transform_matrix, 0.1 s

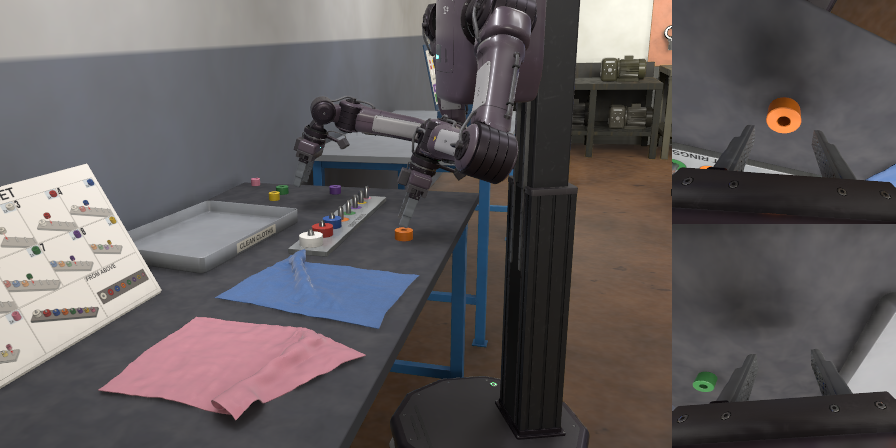R 463 -320 885, 32 -11 -94, 34 94 1, 60. L 232 24 853, 34 -5 -94, 15 99 0, 65. Base. Camera 517 1521 1280, -8 -96 -28, -100 9 -3
right matrix: -0.883 0.341 0.324 0.463 0.323 0.940 -0.109 -0.320 -0.341 0.008 -0.940 0.885; gripper: 0.060
left matrix: -0.928 0.149 0.341 0.232 0.140 0.989 -0.052 0.024 -0.345 -0.001 -0.939 0.853; gripper: 0.065
base: 0.000 0.000 0.000

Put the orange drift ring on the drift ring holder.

right matrix: -0.865 0.390 0.316 0.476 0.366 0.921 -0.134 -0.369 -0.343 0.000 -0.939 0.885
left matrix: -0.929 0.153 0.338 0.232 0.143 0.988 -0.056 0.023 -0.342 -0.003 -0.940 0.853
